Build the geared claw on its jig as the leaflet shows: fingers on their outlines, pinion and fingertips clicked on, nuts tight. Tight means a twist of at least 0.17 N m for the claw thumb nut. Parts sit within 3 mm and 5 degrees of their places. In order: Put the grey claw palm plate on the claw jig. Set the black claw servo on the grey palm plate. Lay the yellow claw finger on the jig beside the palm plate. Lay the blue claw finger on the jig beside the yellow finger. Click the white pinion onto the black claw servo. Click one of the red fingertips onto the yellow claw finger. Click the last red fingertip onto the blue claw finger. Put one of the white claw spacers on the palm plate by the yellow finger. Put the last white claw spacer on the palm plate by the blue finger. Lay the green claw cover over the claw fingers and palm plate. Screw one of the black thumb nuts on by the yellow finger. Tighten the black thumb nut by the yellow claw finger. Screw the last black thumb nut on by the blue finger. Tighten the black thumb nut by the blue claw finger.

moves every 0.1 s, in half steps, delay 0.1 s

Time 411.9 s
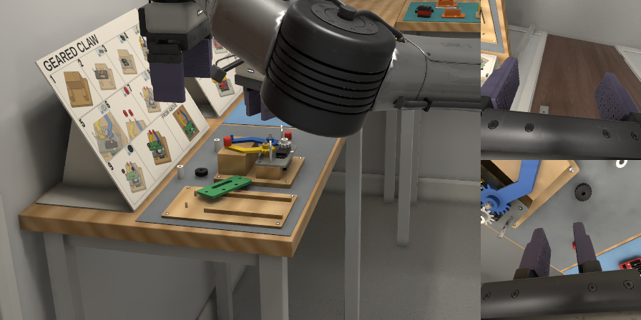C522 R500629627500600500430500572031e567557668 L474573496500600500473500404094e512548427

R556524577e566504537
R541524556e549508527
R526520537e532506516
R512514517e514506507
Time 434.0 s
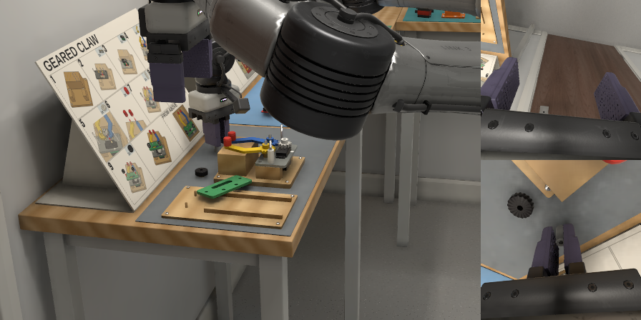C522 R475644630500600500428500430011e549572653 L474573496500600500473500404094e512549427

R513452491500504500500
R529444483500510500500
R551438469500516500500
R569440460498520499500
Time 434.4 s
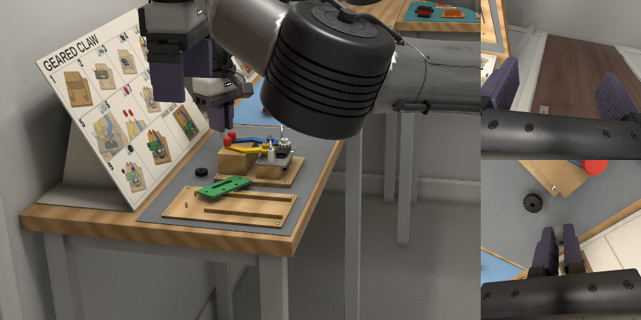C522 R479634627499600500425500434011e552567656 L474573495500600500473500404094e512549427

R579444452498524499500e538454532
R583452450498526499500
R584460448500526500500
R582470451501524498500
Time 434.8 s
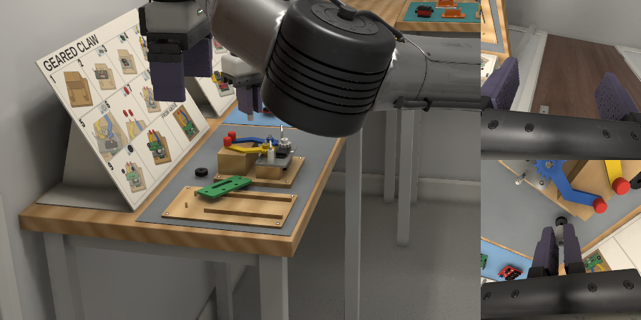C522 R495623618499600500415499447011e560558663 L474573496500600500473500404094e512548427

R569482460499520497500
R547498472499516497500
R523506485
R507506495
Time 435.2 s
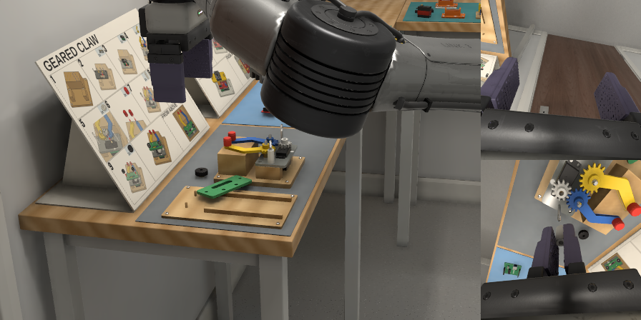C522 R508620610500600500409500459011e564555666 L474573496500600500473500404094e512548427

hold
R500502500
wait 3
R500504500
R500506500
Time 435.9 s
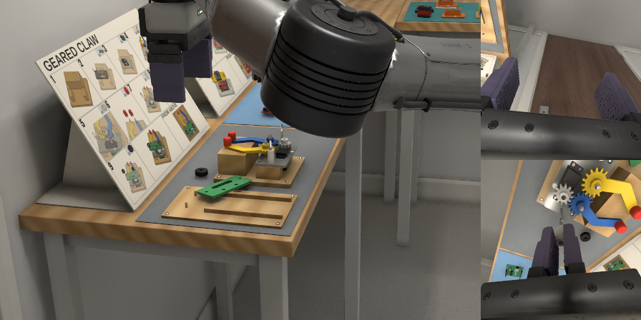C522 R508621610500600500409500459011e564555666 L474573495500600500473500404094e512548427

R500508500
R498508499
R500510500
R500510500
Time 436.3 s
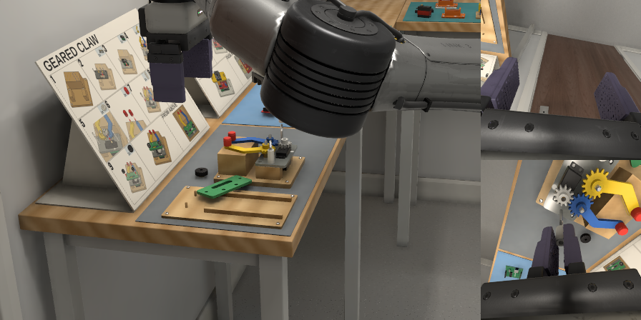C522 R508623610500600500409500459011e564556666 L474573496500600500473500404094e512548427

R500512500
R500512500
R500512500e500496500
R500510500e500496500
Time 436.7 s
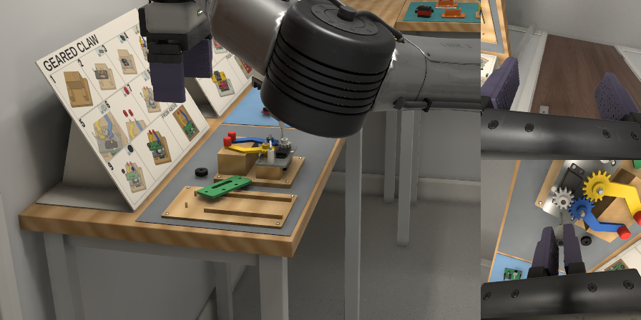C522 R508625610500600500409500459011e563557666 L474573496500600500473500404094e512548427

R500510500
R500512500
R500512500
R500512500
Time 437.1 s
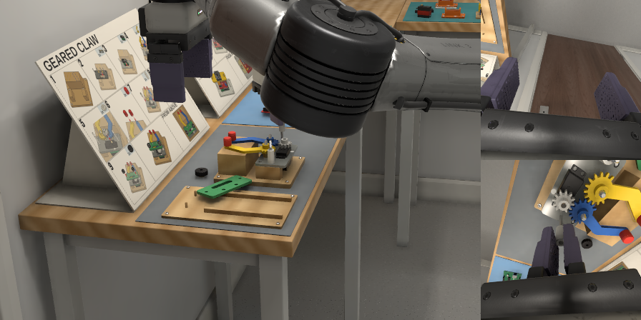C522 R508627610500600500409500459011e563557665 L474573496500600500473500404094e512548427

R499512502
R500512500
R500512500
R500512500
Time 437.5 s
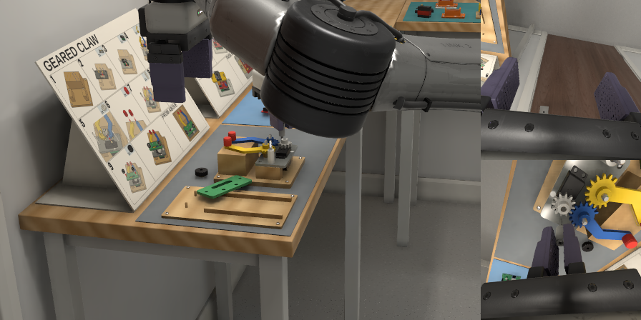C522 R508630610500600500409500459011e563559665 L474573496500600500473500404094e512548427

R500512500
R500510500
R500510500
R500512500
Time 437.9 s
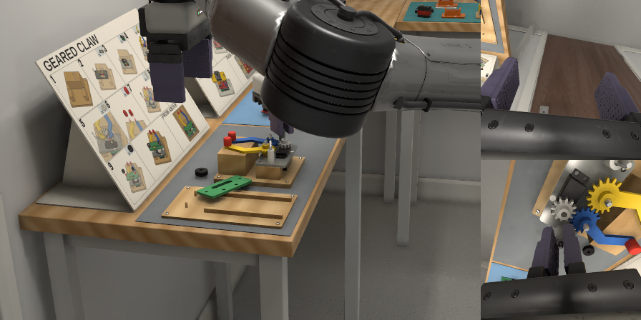C522 R508632610500600500409500459011e562560665 L474573496500600500473500404094e512548427

R500512500
R500510500500500500510
R500506500500500500508
hold
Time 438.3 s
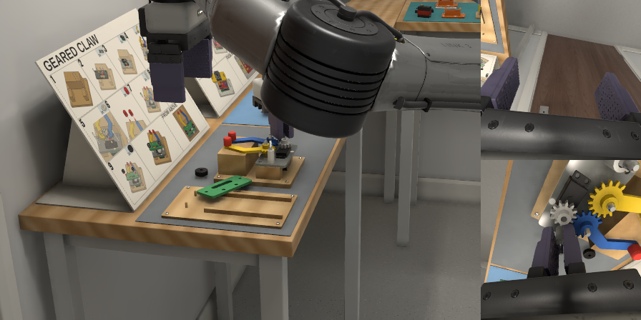C522 R508634610500600500409500459011e562561665 L474573495500600500473500404094e512548427

R500502500
hold
hold
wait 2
R500484500
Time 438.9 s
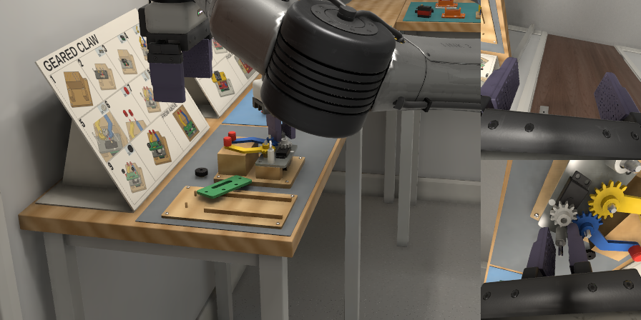C522 R508635610500600500409500459019e562562665 L474573496500600500473500404094e512548427

R498466499500502500500
R493444492499510502500
R481438479500524500539
R460454451500552500500e456474458
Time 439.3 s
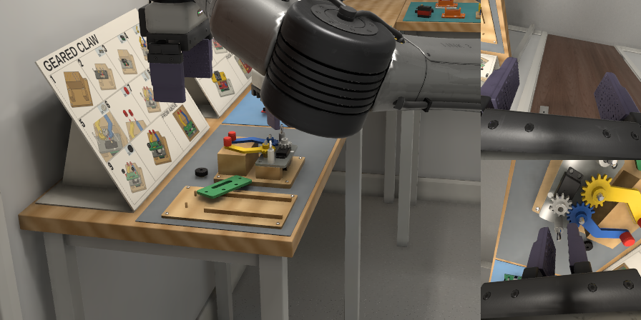C522 R507627609499600500407499463019e562559665 L474573496500600500473500404094e512548427

R437480424500580500500e429482431
R425502409500596500500e420496418
R426514407500598500500e420508409
R429528413500594500500e429514409
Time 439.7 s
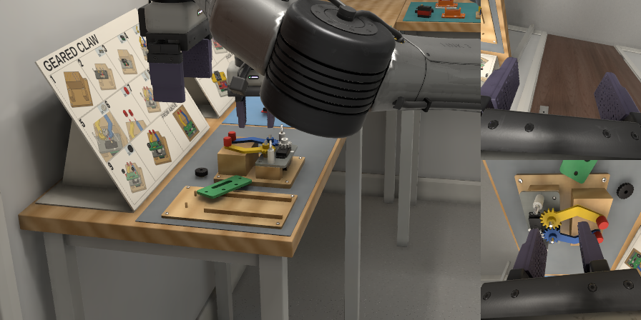C522 R494623594500600500402500519045e551555653 L474573495500600500473500404094e512548427

R436536421499586502500e440522414
R454542444499562502500
R474540467499536502500
R489526490502516501500
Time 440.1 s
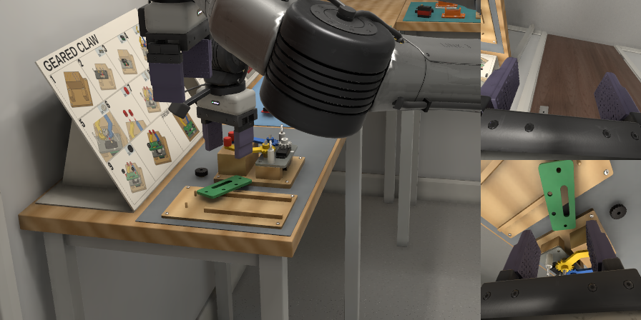C522 R483630580500600500424500565058e538559637 L474573495500600500473500404094e512548427

hold
hold
R500500500
R501504498497498501500
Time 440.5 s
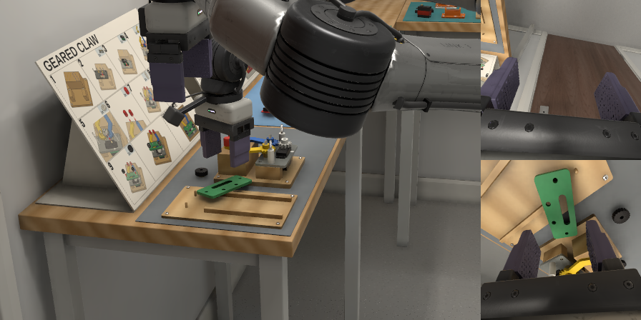C522 R482633579500600501427499569058e537561634 L474573496500600500473500404094e512548427

R497518496495498502500
R494532495491500504500
R494548495491500504500
R496552496494500504500
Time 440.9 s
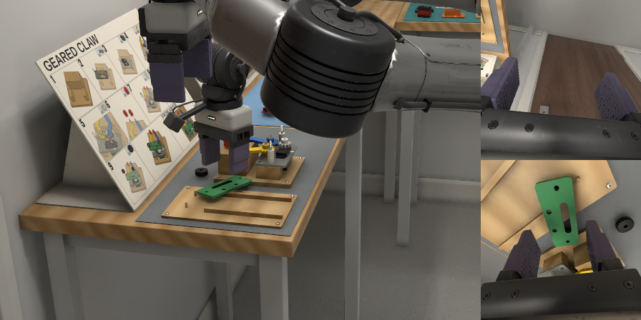C522 R481637578498600496427501568058e537564635 L474573496500600500473500404094e512548427

R498548499496498503500
R498532499
R499516502
hold
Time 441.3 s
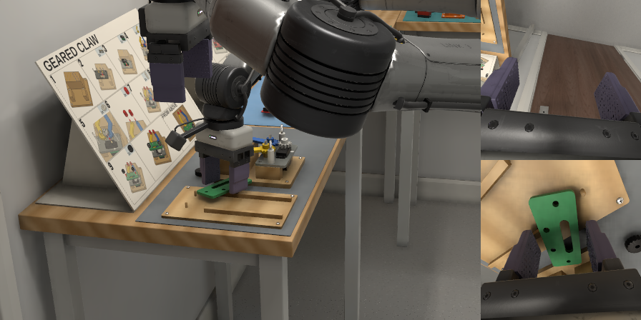C522 R481645578497600494426501567058e537570635 L474573495500600500473500404094e512548427

R500500500
R501500498500500500492
hold
R500500500
R500500500500500500492
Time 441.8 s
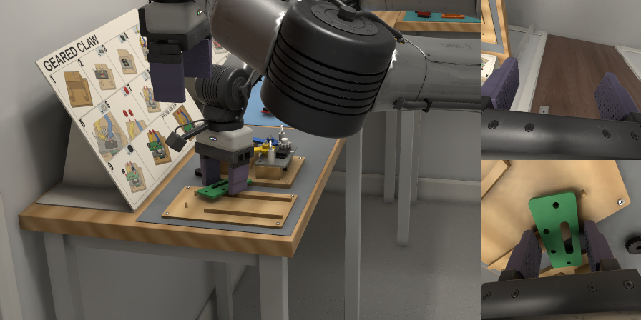C522 R481646578496600494426501567050e536570635 L474573495500600500473500404094e512548427

R500500500500500500492
R500500500500500500492
R500500500500500500492
hold
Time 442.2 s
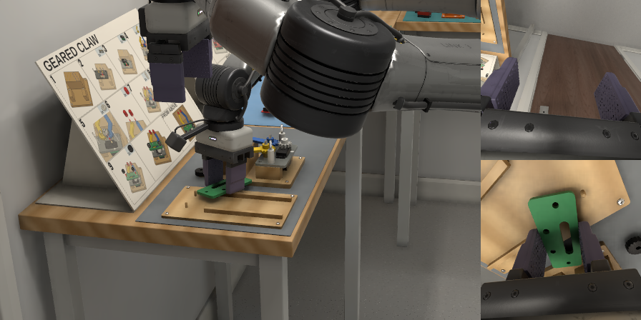C522 R481646578496600494426501567042e536570635 L474573496500600500473500404094e512548427

R500500500500500500492
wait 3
R500484500
R502464501500504500500
R503436504500514500500
R506420510499526497500
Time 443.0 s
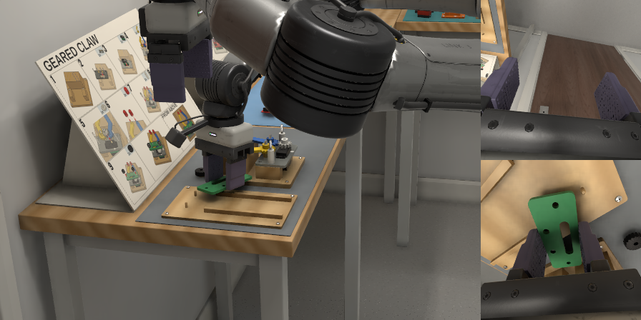C522 R481642578496600494427501568042e537568635 L474573495500600500473500404094e512548427

R516412517500552496500
R524420523499578493500e522436527
R529438528498594495500e524444528
R529458528500598496500
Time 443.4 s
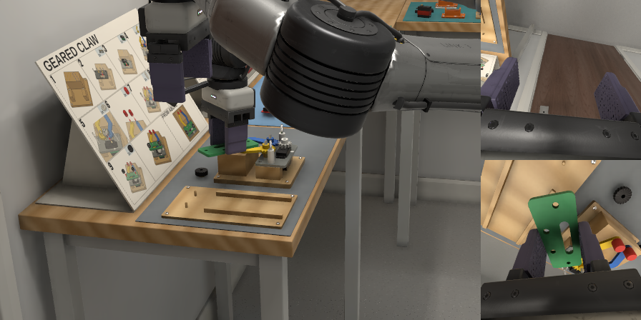C522 R484626581497600495454503589042e540557640 L474573496500600500473500404094e512548427

R530476529501598494500
R530484526501598494500
R529492528500598496500
R530496529500598496500
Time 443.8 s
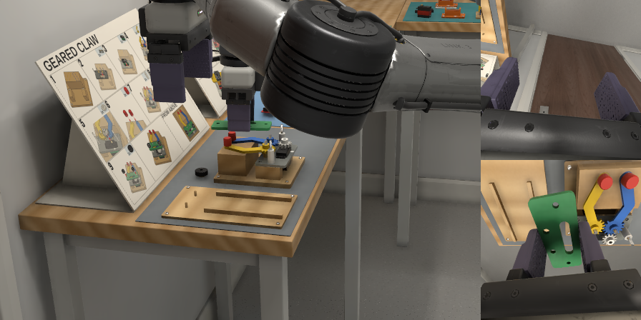C522 R490619587498600497522504598042e545550645 L474573495500600500473500404094e512548427

R530502529500598496500e522480522
R529506528500600496500e520480519
R529510528502600496500e519482516
R529512528501598498500
